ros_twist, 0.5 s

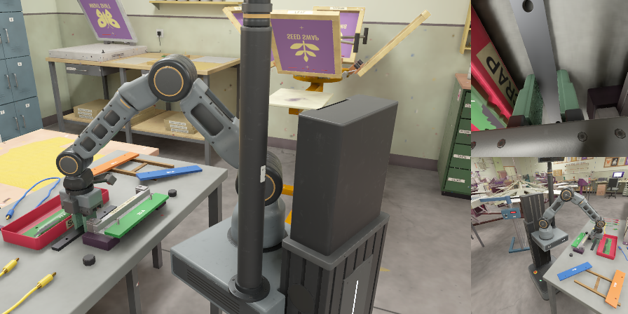R 423 291 14, -1 -1 -100, -93 -37 1, 21. Base. Camera -509 685 586, 64 -67 -37, -72 -69 1

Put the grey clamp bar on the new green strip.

twist: {linear: {x: 0.001, y: -0.002, z: 0.078}, angular: {x: 0.00, y: 0.00, z: 0.00}}
gripper: {position: 0.013}
cmd_vel: {linear: {x: 0.000, y: 0.000}, angular: {z: 0.000}}
